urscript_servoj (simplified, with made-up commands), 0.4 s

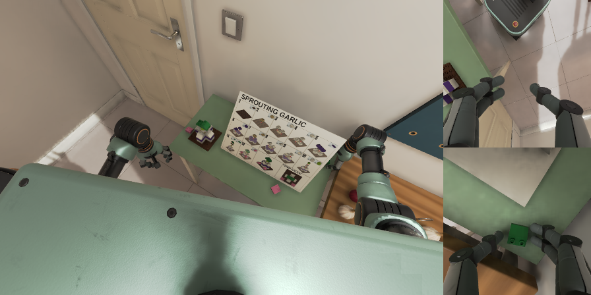R joints 21 23 57 27 -82 -26, 504 -421 763, 0 9 -100, 97 23 2, 44, tips 0 -31 145, 12 30 147, -12 30 147. L joints -18 25 125 25 -103 -34, 318 309 867, 0 0 -100, -67 74 0, 42, tips 0 30 146, 12 -29 147, -12 -28 146. Torso joints 791. Base. Camera 114 11 1531, 43 8 -90, 19 -98 0
right: servoj([0.3729, 0.4042, 0.9925, 0.4662, -1.4271, -0.4614])
right: rq_move(165)
right: set_thumb([0.000, -0.031, 0.145])
right: set_index([0.012, 0.030, 0.147])
right: set_middle([-0.012, 0.030, 0.147])
left: servoj([-0.3139, 0.4396, 2.1735, 0.4276, -1.8045, -0.5891])
left: rq_move(171)
left: set_thumb([0.000, 0.030, 0.146])
left: set_index([0.012, -0.029, 0.147])
left: set_middle([-0.012, -0.028, 0.146])
set_torso([0.791])
set_base([0.000, 0.000, 0.0000])

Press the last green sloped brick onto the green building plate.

right: servoj([0.3782, 0.3992, 0.9768, 0.4608, -1.4158, -0.4653])
right: rq_move(166)
right: set_middle([-0.012, 0.031, 0.147])
left: set_thumb([0.000, 0.029, 0.146])
left: set_middle([-0.012, -0.029, 0.146])
set_base([0.000, 0.000, -0.0001])
